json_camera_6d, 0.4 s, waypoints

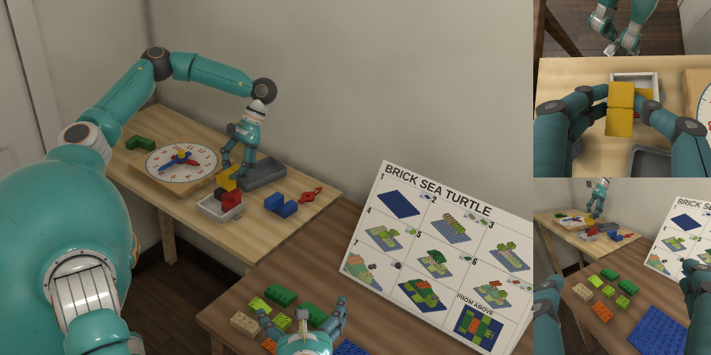R 64 242 1013, 3 -34 94, 99 -10 -6, 126, tips 0 -75 146, 12 74 147, -12 74 147. L -96 -16 1528, -38 91 18, -71 -41 58, 21, tips 0 18 145, 12 -20 146, -12 -20 146. Base. Camera 1013, 1 -81 -58
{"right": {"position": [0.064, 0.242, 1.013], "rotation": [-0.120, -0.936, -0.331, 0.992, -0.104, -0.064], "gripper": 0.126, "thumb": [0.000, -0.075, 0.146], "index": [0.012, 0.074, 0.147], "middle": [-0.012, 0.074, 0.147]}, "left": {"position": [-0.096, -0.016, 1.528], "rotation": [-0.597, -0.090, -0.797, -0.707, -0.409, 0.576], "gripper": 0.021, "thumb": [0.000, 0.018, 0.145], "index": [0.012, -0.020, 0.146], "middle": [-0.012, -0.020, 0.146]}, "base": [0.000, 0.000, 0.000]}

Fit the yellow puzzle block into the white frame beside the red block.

{"right": {"position": [0.064, 0.242, 1.012], "rotation": [-0.120, -0.936, -0.331, 0.992, -0.104, -0.064], "gripper": 0.126, "thumb": [0.000, -0.075, 0.146], "index": [0.012, 0.074, 0.147], "middle": [-0.012, 0.074, 0.147]}, "left": {"position": [-0.080, 0.004, 1.503], "rotation": [-0.548, -0.064, -0.834, -0.764, -0.366, 0.531], "gripper": 0.006, "thumb": [0.000, -0.009, 0.132], "index": [0.012, 0.003, 0.136], "middle": [-0.012, 0.003, 0.136]}, "base": [0.000, 0.000, 0.000]}
